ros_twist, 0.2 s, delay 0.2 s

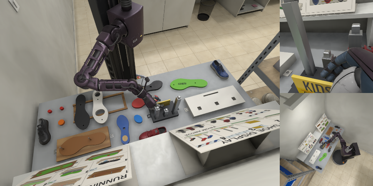R 491 -243 875, 42 61 -67, 82 -57 -1, 26, tips 13 20 104, 18 58 105, 3 59 105, -10 59 102, -24 61 92. Base. Camera 690 -620 1640, -37 39 -84, 77 64 -4

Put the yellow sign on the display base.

twist: {linear: {x: 0.002, y: 0.001, z: -0.002}, angular: {x: 0.00, y: 0.00, z: 0.00}}
gripper: {position: 0.026}
thumb: {thumb_x: 0.000, thumb_y: 0.000, thumb_z: 0.000}
index: {index_x: 0.000, index_y: 0.000, index_z: 0.000}
middle: {middle_x: 0.000, middle_y: 0.000, middle_z: 0.000}
ring: {ring_x: 0.000, ring_y: 0.000, ring_z: 0.000}
little: {little_x: 0.000, little_y: 0.000, little_z: 0.000}
cmd_vel: {linear: {x: 0.000, y: 0.000}, angular: {z: 0.00}}
